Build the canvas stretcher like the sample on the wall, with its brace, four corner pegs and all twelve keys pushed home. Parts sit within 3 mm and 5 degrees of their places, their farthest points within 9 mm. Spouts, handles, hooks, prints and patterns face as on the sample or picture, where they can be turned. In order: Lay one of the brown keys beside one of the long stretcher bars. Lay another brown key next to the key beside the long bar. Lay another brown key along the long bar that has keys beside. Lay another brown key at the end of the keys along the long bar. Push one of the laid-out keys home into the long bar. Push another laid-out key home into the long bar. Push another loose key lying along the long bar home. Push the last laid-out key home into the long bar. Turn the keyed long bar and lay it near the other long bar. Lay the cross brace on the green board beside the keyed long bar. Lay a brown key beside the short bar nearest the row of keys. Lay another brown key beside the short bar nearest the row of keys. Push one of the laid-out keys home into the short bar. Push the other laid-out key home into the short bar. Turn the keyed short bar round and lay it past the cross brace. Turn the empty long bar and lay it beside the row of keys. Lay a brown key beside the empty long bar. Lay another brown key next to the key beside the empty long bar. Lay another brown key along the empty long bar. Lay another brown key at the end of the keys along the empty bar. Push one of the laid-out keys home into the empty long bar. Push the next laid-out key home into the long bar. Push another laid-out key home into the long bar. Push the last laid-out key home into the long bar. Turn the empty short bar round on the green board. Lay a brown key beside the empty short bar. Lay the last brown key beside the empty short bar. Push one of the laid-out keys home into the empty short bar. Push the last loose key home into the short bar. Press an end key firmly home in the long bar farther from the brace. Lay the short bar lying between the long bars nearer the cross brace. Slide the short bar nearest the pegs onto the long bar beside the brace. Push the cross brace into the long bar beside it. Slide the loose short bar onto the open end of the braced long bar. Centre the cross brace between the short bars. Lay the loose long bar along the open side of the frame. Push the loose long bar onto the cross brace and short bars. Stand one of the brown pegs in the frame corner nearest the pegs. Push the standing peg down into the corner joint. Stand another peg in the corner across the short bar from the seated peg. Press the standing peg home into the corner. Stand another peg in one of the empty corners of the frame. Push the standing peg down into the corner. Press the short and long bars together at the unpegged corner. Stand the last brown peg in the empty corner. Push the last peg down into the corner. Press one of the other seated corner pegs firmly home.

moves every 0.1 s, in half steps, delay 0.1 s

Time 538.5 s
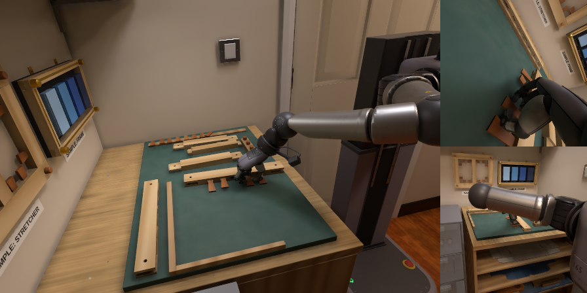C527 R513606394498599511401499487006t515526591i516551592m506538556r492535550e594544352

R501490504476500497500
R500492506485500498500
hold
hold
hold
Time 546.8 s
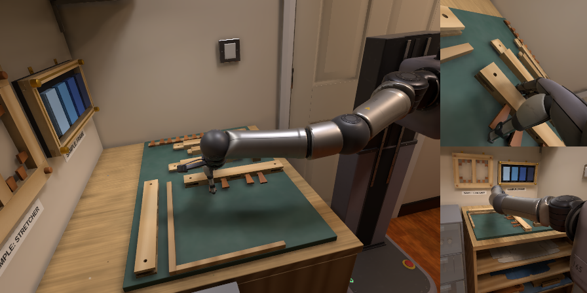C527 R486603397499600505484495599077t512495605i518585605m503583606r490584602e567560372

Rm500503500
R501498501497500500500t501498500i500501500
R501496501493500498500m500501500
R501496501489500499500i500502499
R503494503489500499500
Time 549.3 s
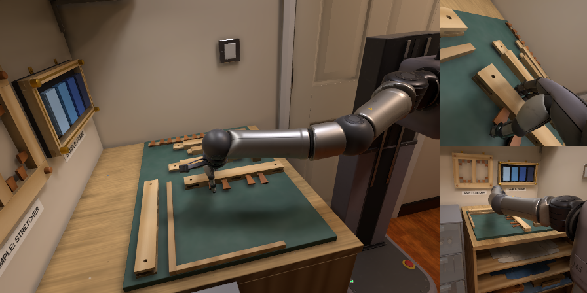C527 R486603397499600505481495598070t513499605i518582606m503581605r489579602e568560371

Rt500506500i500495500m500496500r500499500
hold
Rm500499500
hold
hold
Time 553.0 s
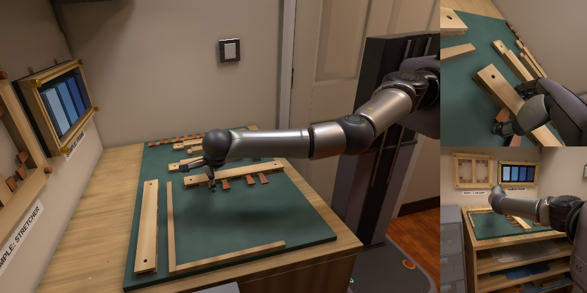C527 R486603397499600505481495598062t513502605i517576606m504577605r489578602e568560371

Ri500498500m500498500
Rt500504500
hold
Rt500505500
hold
Ri500498500
Rm500498500
hold
R501498501
R501498501500500500500
R501498504499500499500
hold
R501496504t501505501
R501496504497500500500i500498500
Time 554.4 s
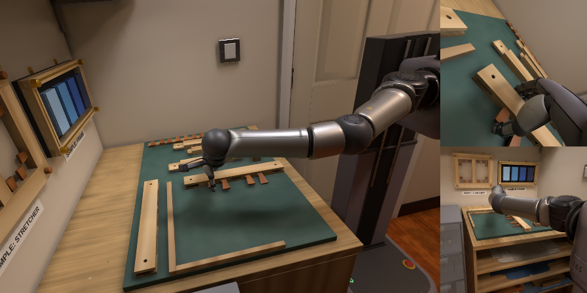C527 R486603397499600504481496598061t513503604i517576606m504576605r489578602e568560371

Rt500505500
R501496504
R501496504497500500500
hold
R504496504
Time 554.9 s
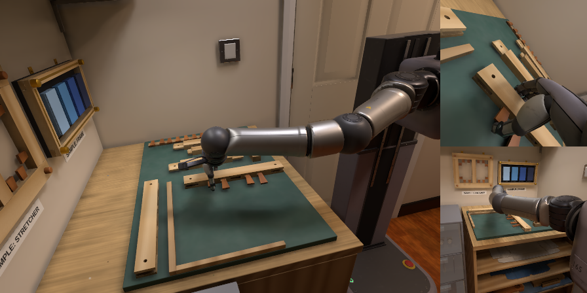C527 R485603398499600503481497598061t513503604i517576605m503576605r489578602e567560372

R504496504
R503496503497500500500
hold
hold
R501498501
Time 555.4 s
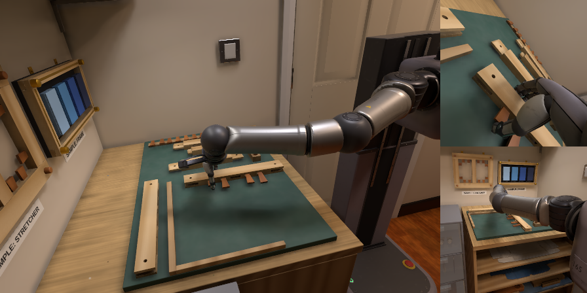C527 R485603398500600501481499598061t513503604i518576605m504576605r489578602e567559372

hold
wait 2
R504498499t500502500i500499500m500499500
R504498496t501500500i500500501m500499500
Rt500499500i500502500m500502500r500502500
R503496494t500497500i500503500m500503500r500503500
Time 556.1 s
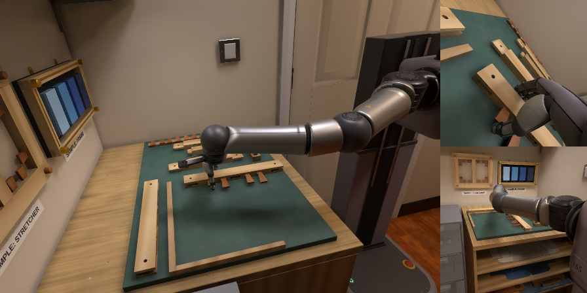C527 R485603398500600501481499598062t513503604i518577606m504577606r489578602e567559372

Rt500496500i500504500m500504500r500505500
R503498497t500491500i500507500m500508500r500508500
Rr500505500
hold
Rt499499500
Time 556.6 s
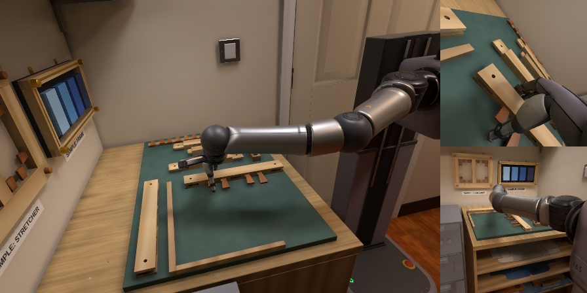C527 R486603397500600501481499598081t513493604i518585605m503586606r489586602e567559371

hold
R504498499t500493497i500507497m500507498r500508498
R507500499501500501500t500493497
R511500498503500500500m500506498
R511500498504502502500
R520500495i500504498
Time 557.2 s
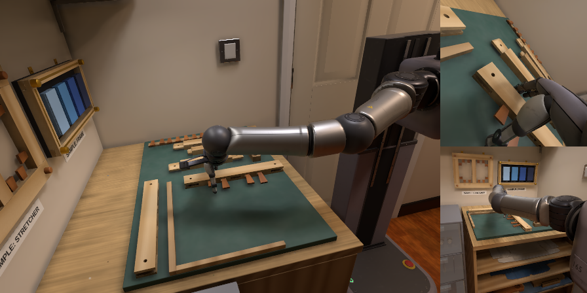C527 R486603397500600502481498598081t513487602i517589604m503593603r489594600e568559371

R533500497i500504498
R544498501e537512464
R548496502i500504498
R539496505t500508503i500499500m500491502r500491502
R525498504t500512503m500488502r500487502
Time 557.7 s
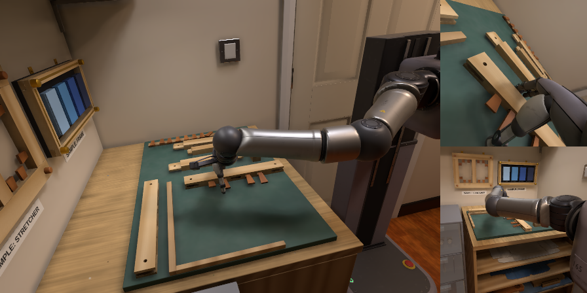C527 R493603397499600503482497598081t513486601i517590604m503593603r489594600e574561365

R512500505m500489501
Rt500498499m500489500r500488500
R501502504i500498501m500500501r500499500
R501500507t500506502i500494502m500500501r500499500
R501498510t500520503i500488502m500496500r500498500
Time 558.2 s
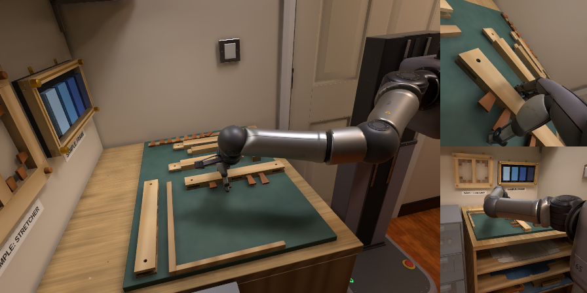C527 R495603398499600503482497598078t513492603i517584606m503581606r489580602e576561363

R501498513t501528503i500484502m500492499r500496500
R499498511r500496500
Rt500522500i500484498m500489499r500496500
Rr500496500
Rt500523499r500496500
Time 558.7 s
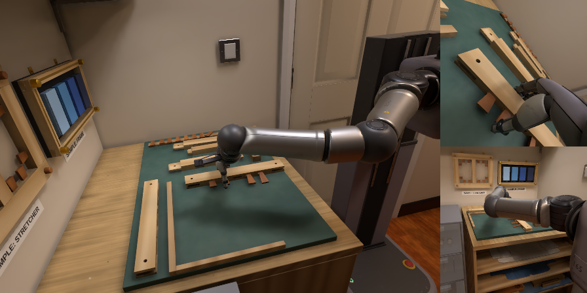C527 R495603400499600503482497598058t513503606i518574606m503574605r489575602e575561363

Rt500525498r500496500
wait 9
R503498500t500512500i500493500m500496500r500498500
R503498497t500501500i500499500m500499500r500500501
Rt500499500i500502500m500502500r500502500
Rt500498500i500503500m500503500r500503500
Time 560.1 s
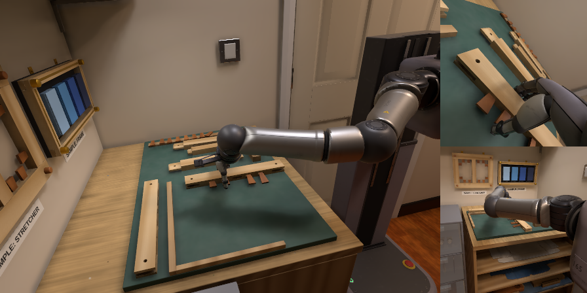C527 R495603399499600503482497598061t513501605i518575606m503575605r489576603e576561363

R503498497t500497500i500504500m500504500r500504500
Rm500504500r500504500
Rt500498500i500502500
Rm500501500
Rt500499500i500504500m500504500r500504500
Rt500499500i500504500m500505500r500505500
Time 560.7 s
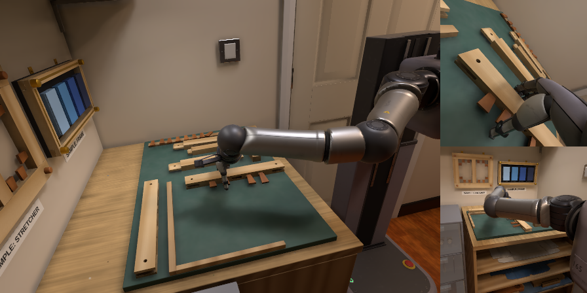C527 R495603399499600503482497598069t513497605i518579606m503580605r489580602e576561363

Rt500496499i500506499m500507500r500507500
R504498499500498500500t500490496i500510496m500511498r500510498
R507498496t500490496i500509496
R510498496
R512498495i500503499
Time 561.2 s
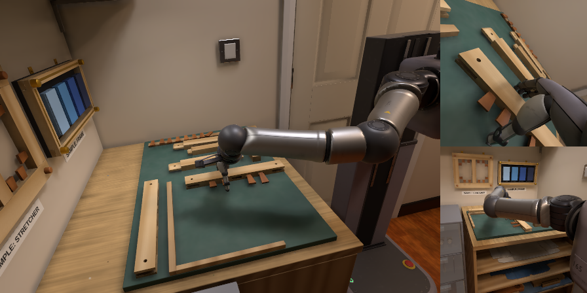C527 R495603399499600503481497598081t513488602i518591603m503593604r489592601e576561363

R514498498
R520498498t500499500
R540500502500498500500
R558498504
R572498508e557506462
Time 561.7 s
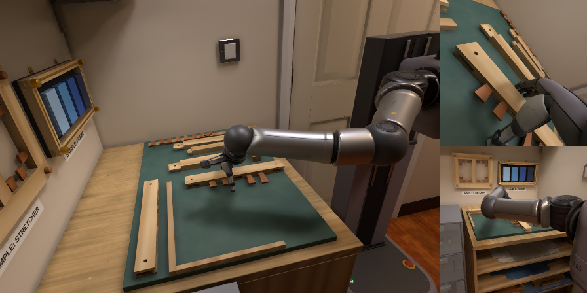C527 R501603398499600503480497598081t513486601i518593602m503594603r489593601e581561358

R579498510e561510463
R569496511
R555494513t500504502i500496502m500496502r501496502
R535498509t500513503i500489503m500488502r501488502
Ri500489503m500488502r500488501
